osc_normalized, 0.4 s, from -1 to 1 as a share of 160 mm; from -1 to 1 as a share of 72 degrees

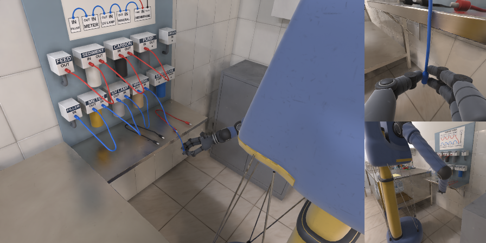R 643 -133 648, 57 67 -47, 76 -65 1, 8, tips 0 -16 176, 15 13 178, -15 15 178. Base. Camera -124 678 1644, 58 -58 -57, -69 -73 4

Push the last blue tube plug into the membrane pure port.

[-0.145, -0.117, 0.406, -0.149, -0.169, 0.197, 1.00, 0.000, 0.006, -0.006, 0.000, -0.006, -0.006, 0.000, -0.006, -0.006, 0.000, 0.000, 0.000]
